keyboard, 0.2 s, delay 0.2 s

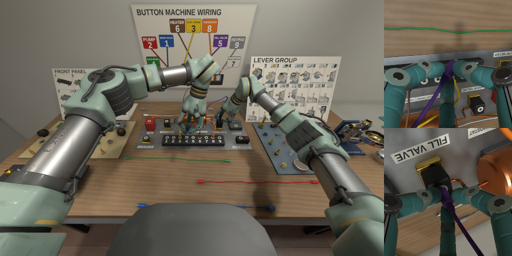R 157 469 589, -31 91 28, -64 -42 64, 13, tips 0 -17 145, 12 6 145, -11 6 145. L -19 383 406, -25 95 -15, -82 -30 -49, 9, tips 0 15 145, 10 -7 145, -9 -7 144. Base. Head 0 42. Camera 547, 0 68 73, 100 0 0

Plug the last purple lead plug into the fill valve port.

R> r10 s1 L> x9
